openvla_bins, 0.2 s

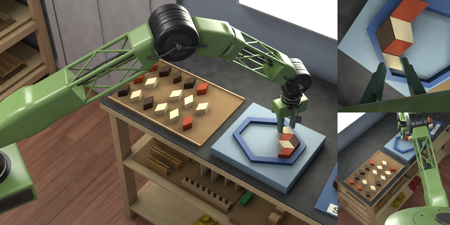R 408 57 1924, 3 71 70, -93 29 -24, 37. Base. Camera 1485, -4 -71 -70

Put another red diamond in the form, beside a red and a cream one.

109 119 125 128 132 132 111 128 128 128
